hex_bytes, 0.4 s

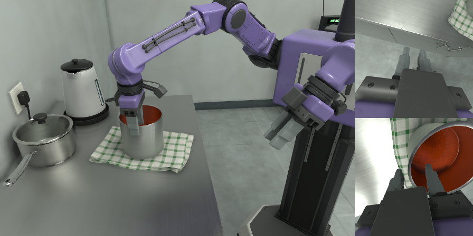R -132 440 708, 1 100 9, 12 -10 99, 45. L 206 358 511, -58 81 -7, -13 0 99, 20. Camera 1478, -1 51 86, 100 2 0

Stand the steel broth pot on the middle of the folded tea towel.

6F494B4A386080B7FF843800800800800800800CA0
